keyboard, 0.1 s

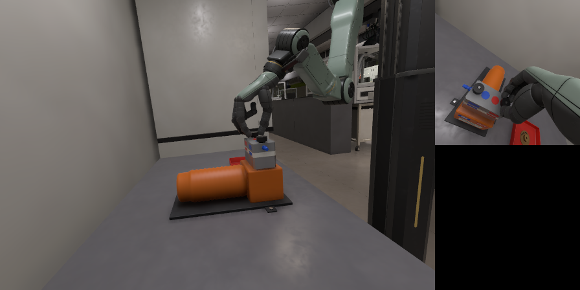R 100 76 566, 0 100 -1, -100 0 2, 17, tips 19 38 148, 31 74 150, 9 75 149, -13 50 68. Camera 260, -2 19 98, 100 10 0

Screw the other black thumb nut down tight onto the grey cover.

> e9 x15 ring 0 1 0
